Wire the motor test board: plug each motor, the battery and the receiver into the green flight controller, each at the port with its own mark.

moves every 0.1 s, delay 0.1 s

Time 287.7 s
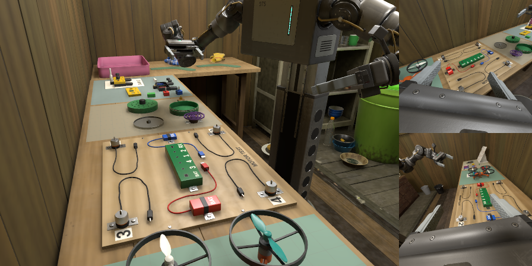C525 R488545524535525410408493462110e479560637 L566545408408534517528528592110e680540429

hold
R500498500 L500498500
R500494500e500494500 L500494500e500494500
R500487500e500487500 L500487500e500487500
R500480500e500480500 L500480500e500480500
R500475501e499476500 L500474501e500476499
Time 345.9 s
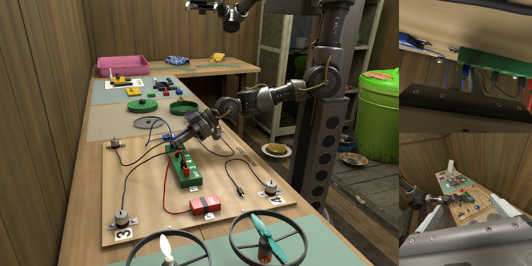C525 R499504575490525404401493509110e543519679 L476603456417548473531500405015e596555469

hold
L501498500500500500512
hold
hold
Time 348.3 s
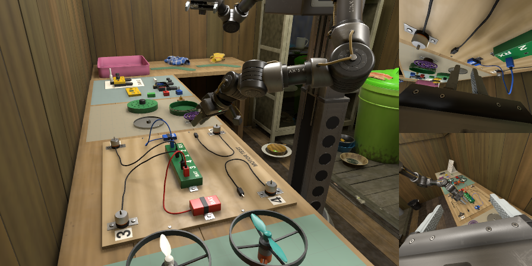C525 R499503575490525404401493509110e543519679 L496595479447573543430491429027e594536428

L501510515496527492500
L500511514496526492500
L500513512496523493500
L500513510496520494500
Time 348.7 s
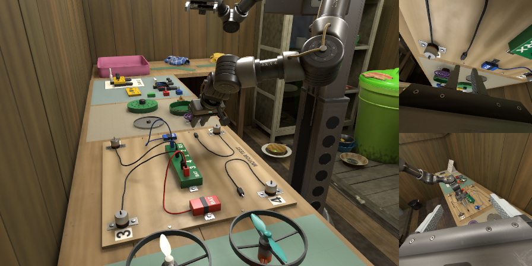C525 R499503575490525404401493509110e543519679 L497599484472580553409496458027e575532429

L500512507498514496500
L499510506499508497500
L500508503
hold
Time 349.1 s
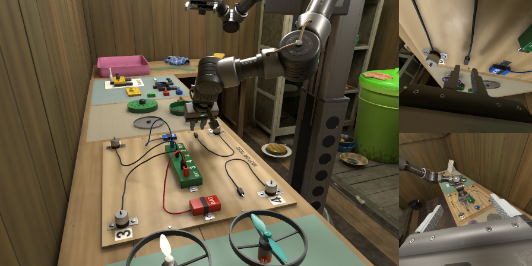C525 R499504575490525404401493509110e543519679 L496603487486583555403500474027e563530433

hold
hold
L500503501
L499508503
L499512505
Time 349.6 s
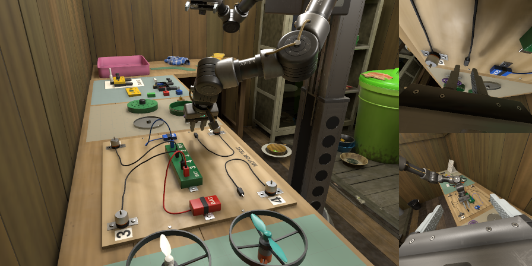C525 R499503575490525404401493509110e543519679 L496604487486583554403500474027e562530434

L499513504500499500500
L499512504
L500512503
L499509503
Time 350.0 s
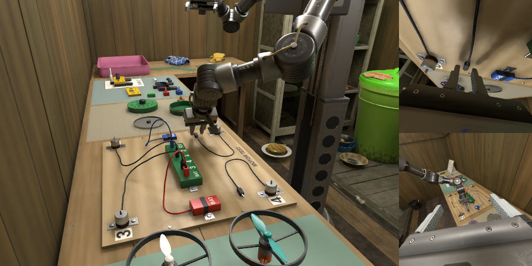C525 R499504575490525404401493509110e543519679 L496609489486583554403500474027e561532437

L500506501
hold
hold
hold
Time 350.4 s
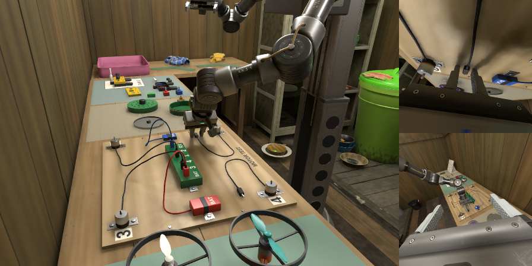C525 R499503575490525404401493509110e543519679 L496611490486583554403500474027e561532438

L500500500500500500473
hold
hold
hold
hold
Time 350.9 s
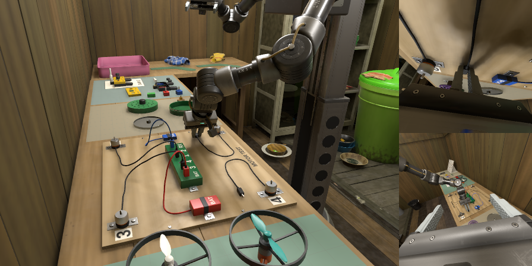C525 R499504575490525404401493509110e543519679 L496611490485583554403500474012e561532438

hold
L500497499
L500491498
L500485494497504502500
L501483490494510504500
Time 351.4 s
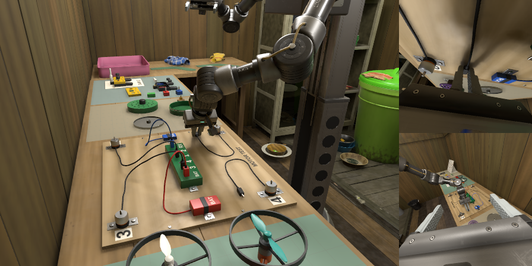C525 R499504575490525404401493509110e543519679 L495610489485583554403500474012e561532438

L501484487490516506500
L500488486488520507500
L500491484486521509500
L500493483486522510500
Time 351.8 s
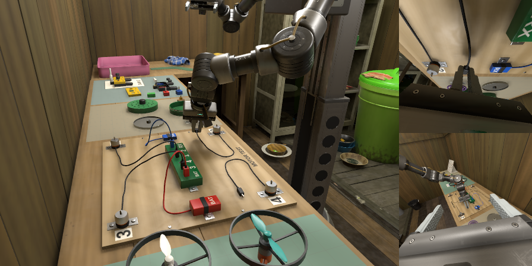C525 R499503575490525404401493509110e543519679 L496604484489588545401490496012e559528433

L501494483486522511500
L501494482485522512500
L501495481485521513500
L500495480485520514500
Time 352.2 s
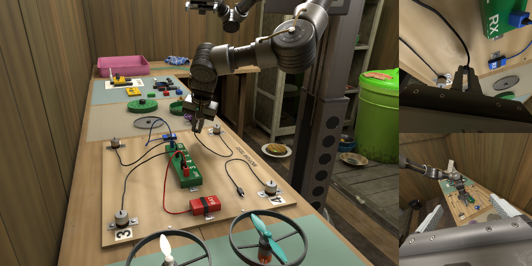C525 R499504575490525404401493509110e543519679 L496602478486594531407477528012e558523429

L501496480486519514500
L501496479485519515500
L501496478485518516500
L500496478485517516500
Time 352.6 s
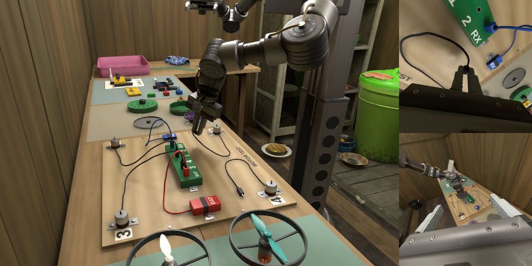C525 R499504575490525404401493509110e543519679 L496600470474595517423469556012e562520423

L500497478485516517500
L498496477484516518500
L497496476483515518500
L494495475482513518500
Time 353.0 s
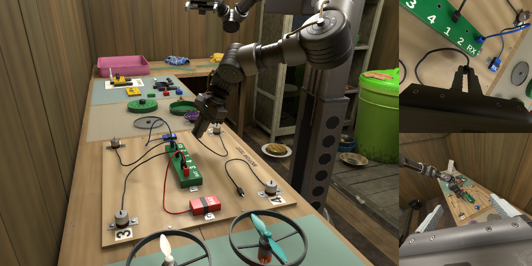C525 R499504575490525404401493509110e543519679 L496599461456590504445469577012e572518417

L490496476481511519500
L486496479480509519500
L481496482479507519500
L477498487479505517500
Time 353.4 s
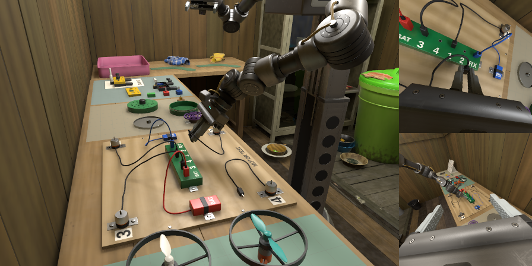C525 R499503575490525404401493509110e543519679 L492597452436576491463480591012e580518413

L476500490480503515500
L475503492483501512500
L478504494487500509500
L482506496
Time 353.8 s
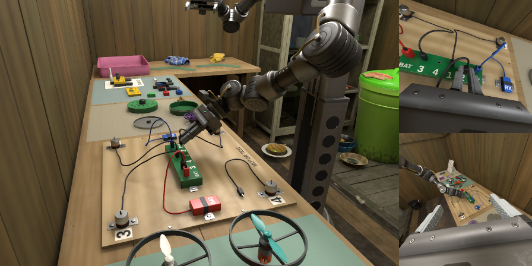C525 R499504575490525404401493509110e543519679 L483597448423560477469497595012e577524419

L489505498
L495503499
hold
L500500500
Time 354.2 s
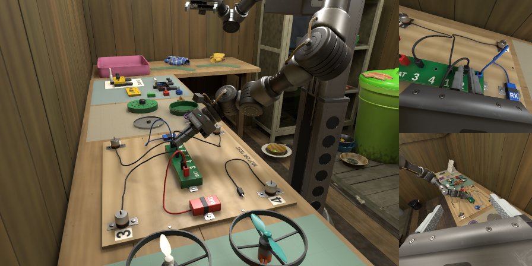C525 R499503575490525404401493509110e543519679 L479599447422557474469500595012e574527424

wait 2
L499502500
L499505500
L499506500
L500506501
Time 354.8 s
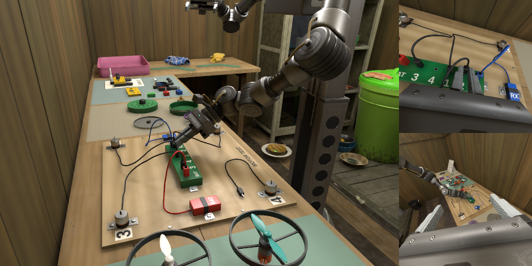C525 R499504575490525404401493509110e543519679 L479600447422557474469500595012e574527424

L500506500
L501506500
hold
L501504500
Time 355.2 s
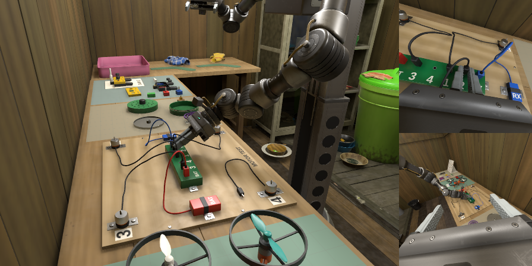C525 R499503575490525404401493509110e543519679 L479602447421556474468499595012e573528425

hold
hold
hold
L500505500
L501507501
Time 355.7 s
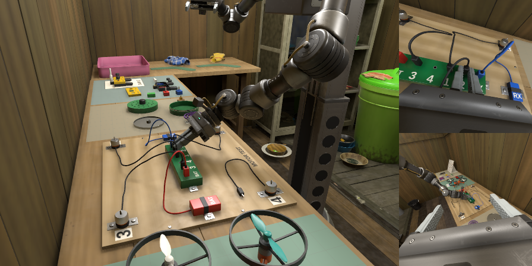C525 R499503575490525404401493509110e543519679 L479602447421556474468499595012e573528425

L501509501
L501511501500501499500
hold
hold
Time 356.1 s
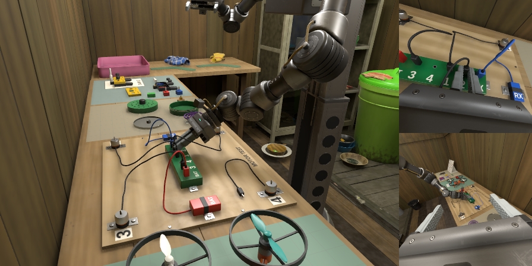C525 R500503575490525404401493509110e543519679 L479603447420555474469499595012e573529426

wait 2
L500505500
L500503500
L501500500
L501498500
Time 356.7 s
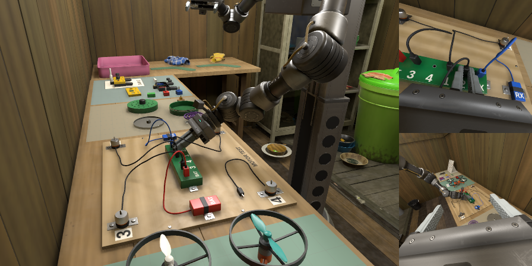C525 R499503575490525404401493509110e543519679 L479603447421555474469500595012e573529426

L501498500500500499500
hold
hold
L501498500500500500515
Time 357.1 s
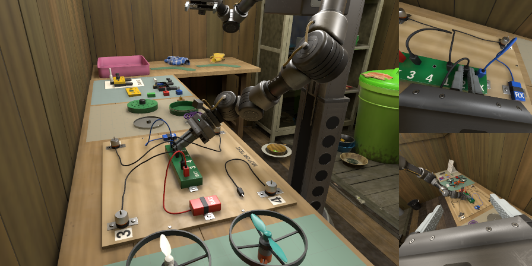C525 R499504575490525404401493509110e543519679 L479603447422557475469500595012e573529426

hold
hold
hold
L503498501
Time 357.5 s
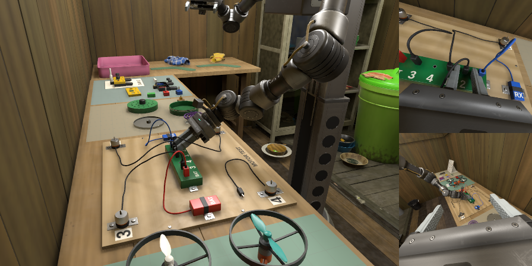C525 R499503575490525404401493509110e543519679 L479603447422557475469500595027e573529425

L507494504
L516487508
L526479512
L534469516499501500500
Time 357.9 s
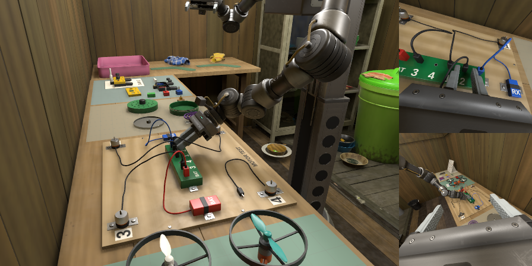C525 R499504575490525404401493509110e543519679 L482601448422557474469500595027e575528424

L537462519499503499500
L533462518497508496500
L524470513495513493500
L514478506494517491500
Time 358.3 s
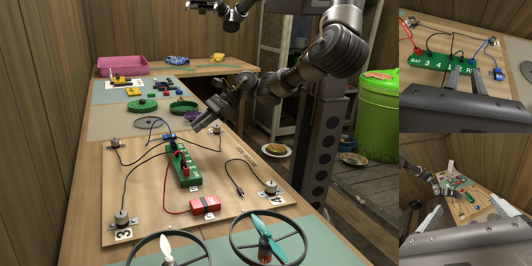C525 R499503575490525404401493509110e543519679 L495588455422558477473502596027e581524418

L510485500494517491500e502463472
L510489493494517491500
L512492488492519489500
L513494483491521488500
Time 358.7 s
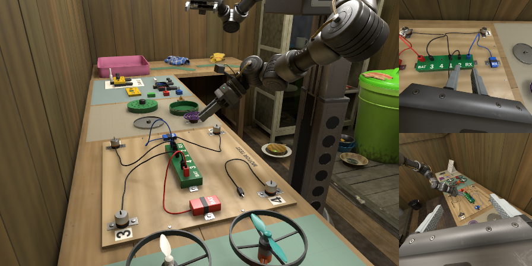C525 R499503575490525404401493509110e543519679 L500581456425566489495512599027e582511408

L513496479490522487500
L513499475489522486500
L512501473487522485500
L512502472487522485500
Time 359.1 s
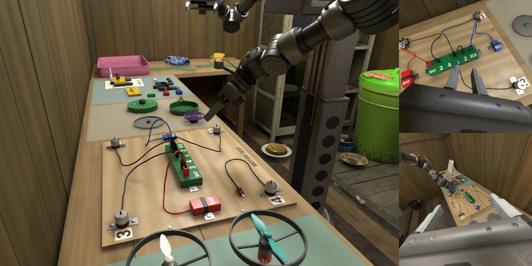C525 R499503575490525404401493509110e543519679 L505579449435576499526523594027e585496400

L513503472486521485500
L514505471486521485500
L513506472485520485500
L513508470484519485500
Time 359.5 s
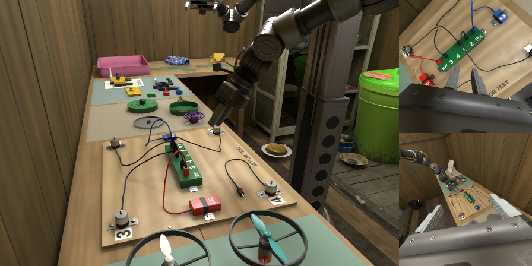C525 R499504575490525404401493509110e543519679 L510580438451587500556531577027e584488397

L513509470484518485500
L514511470483516484500
L515512469483515483500
L515515469482514482500
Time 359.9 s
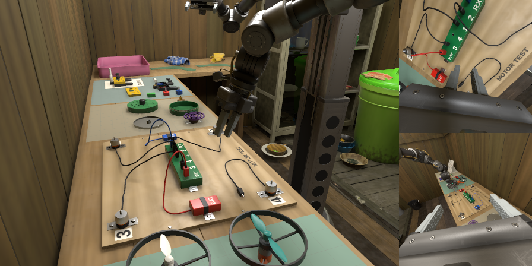C525 R499503575490525404401493509110e543519679 L516584426469595491579531554027e579486398

L515518468482513481500e469507513
L514522469482510480500
L512524470483508479500
L511527474485506480500
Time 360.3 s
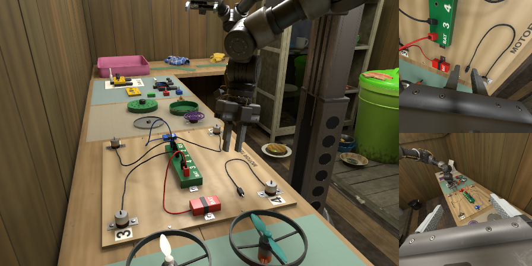C525 R499503575490525404401493509110e543519679 L522590414490596473592519533027e569488402

L509528479488504483500
L507526485491502488500
L504521490495500494500
L503514494498500498500
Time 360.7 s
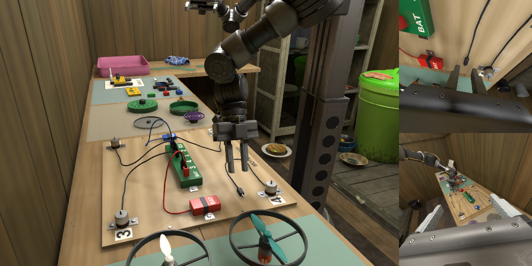C525 R499504575490525404401493509110e543519679 L525601406510590458597502525027e557496411

hold
L500502500
hold
hold
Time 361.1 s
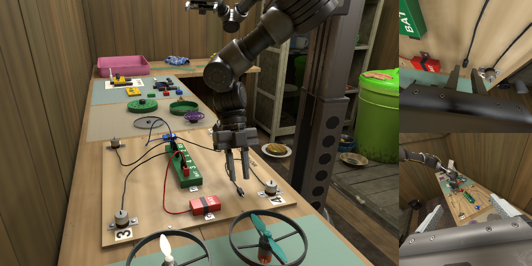C525 R499503575490525404401493509110e543519679 L526604404511589456597500525027e556499413

L500504498
L501508496
L502511495
L502512495
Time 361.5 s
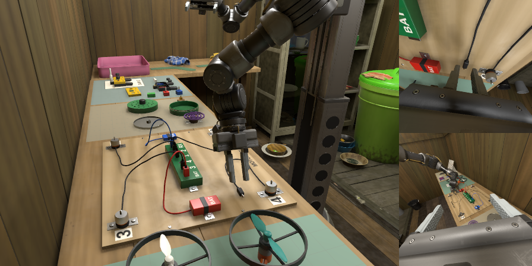C525 R499504575490525404401493509110e543519679 L526606403511589456597500525027e555500413

L502512495
L501511496
L500509497
L500506499
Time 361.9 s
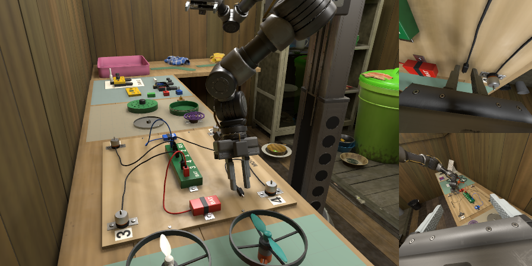C525 R499504575490525404401493509110e543519679 L526610402511589456597500525027e556502414

L500503500
hold
hold
L500500500500500500473
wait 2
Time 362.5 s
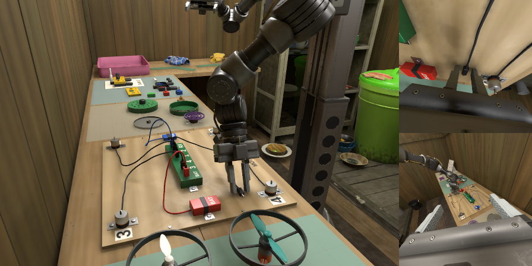C525 R499503575490525404401493509110e543519679 L526612401511589456597500525027e555503415

hold
hold
hold
L500499500
L500493501
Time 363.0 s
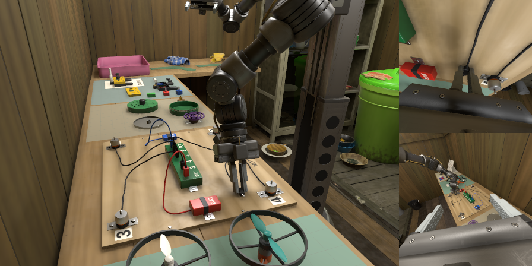C525 R499503575490525404401493509110e543519679 L526612401511589456597500525012e555503415

L499486502500499501500
L496477505503495505500
L495472507506491510500
L493470509509487515500
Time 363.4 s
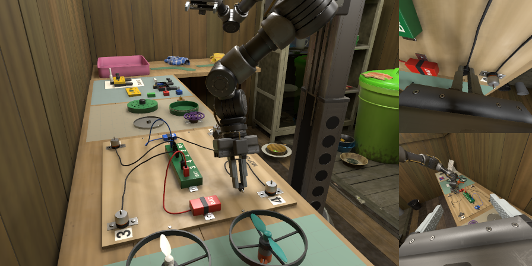C525 R499504575490525404401493509110e543519679 L526607402510590457596502527012e557500413

L492473511510485518500
L489475514511483520500
L488478517512483521500
L486482520512483521500
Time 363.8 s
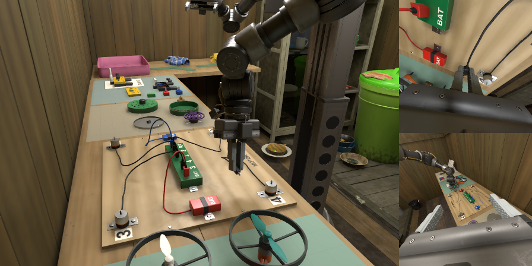C525 R499503575490525404401493509110e543519679 L523596406496595469587519546012e567492404

L485485522512483521500
L484488523512483521500
L483490523512483521500
L483492524512483521500
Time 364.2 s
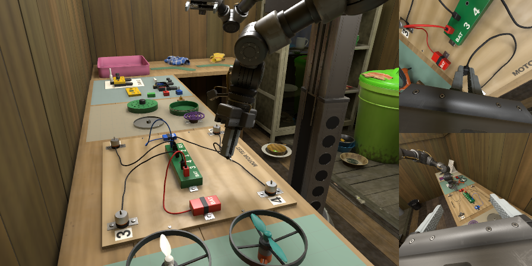C525 R499504575490525404401493509110e543519679 L517590414475595480566532568012e578489399

L482493525512483521500
L482495525512483521500
L480495524511483521500
L479495522511483521500
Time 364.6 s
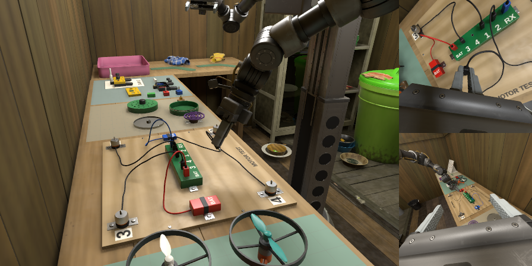C525 R499503575490525404401493509110e543519679 L510587424454588486539534585012e584491398

L477496521512483521500
L476497517512483521500
L473497513511483522500
L472498504511483521500e493529516
